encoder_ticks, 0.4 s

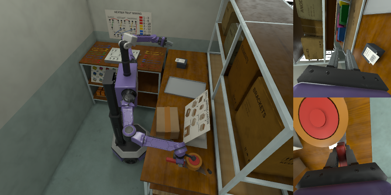R joints 79 90 102 76 -61 -97 -151, 452 -654 98, 16 -4 -99, -23 -97 0, 26. L joints 39 124 128 98 25 -38 9, 494 588 329, 95 -22 -24, -22 10 -97, 24. Torso joints 789. Base. Camera 225 -1143 1276, -1 69 -72, 100 0 -1
2944,3068,3203,2911,1358,945,327,26,2492,3459,3500,3158,2335,1621,2156,24,789,0,0,2048

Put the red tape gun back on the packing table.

2922,3032,3176,2861,1342,1016,272,16,2594,3270,3317,3008,2384,1611,1969,24,789,0,0,2048
